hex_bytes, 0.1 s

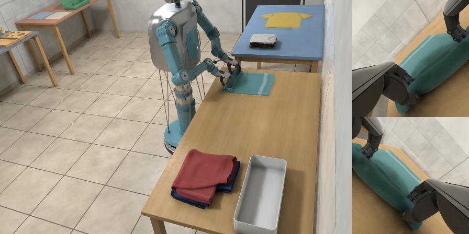R 222 1150 1908, 17 98 -7, 91 -19 -37, 22, tips 15 26 125, 21 64 125, 4 63 125. L 302 1150 2075, 18 98 -8, -90 19 38, 22, tips 16 -26 125, 21 -62 126, 4 -63 125. Base. Camera 1971, -8 58 81, 99 13 0

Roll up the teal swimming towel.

80080D8037AC805800F278008008008007EC7FB8007F37FA7FB7F38068597FC802ED38008008008008128028008197FD800800800
